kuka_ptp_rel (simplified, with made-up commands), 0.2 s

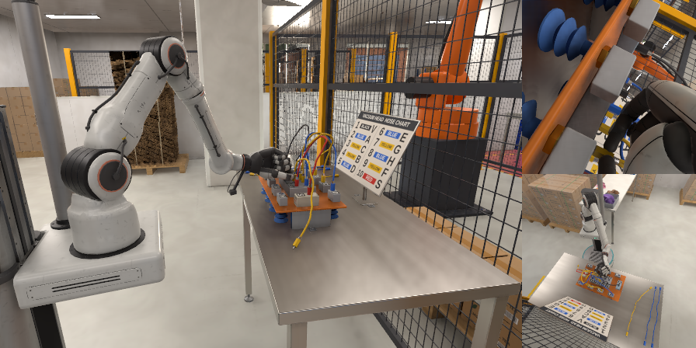R joints -40 35 116 64 -69 -84, 695 268 1024, 80 -57 -21, 58 82 0, 0, tips 25 51 155, 27 79 157, 9 64 89, -15 61 79, -31 59 72. Torso joints 588. Base. Camera 201 -784 1368, 30 91 -28, 95 -32 -1

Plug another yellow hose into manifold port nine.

PTP_REL {A1 -0.09, A2 0.30, A3 0.02, A4 0.07, A5 -0.31, A6 0.33}
GRIP(0.4)
